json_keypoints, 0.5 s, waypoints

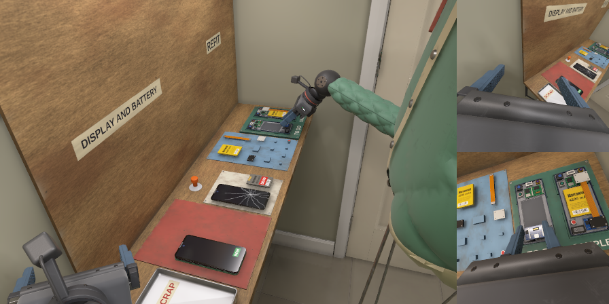R 514 -687 41, 66 6 -75, 9 -100 0, 37. L 534 234 283, 71 -59 -38, -67 -73 -13, 110. Base. Camera 192 428 665, 38 -75 -55, -91 -42 -6
{"right": {"points": [434.6, -694.4, 130.1, 511.8, -658.9, 40.7, 516.7, -715.8, 40.5]}, "left": {"points": [448.3, 304.5, 328.6, 490.5, 186.5, 274.4, 577.6, 281.5, 291.4]}, "base": [0.0, 0.0, 0.000]}

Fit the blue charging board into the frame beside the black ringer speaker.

{"right": {"points": [434.9, -714.5, 123.2, 512.2, -680.8, 33.6, 516.8, -734.9, 33.7]}, "left": {"points": [448.2, 305.0, 328.2, 490.4, 187.0, 274.2, 577.5, 282.0, 291.1]}}
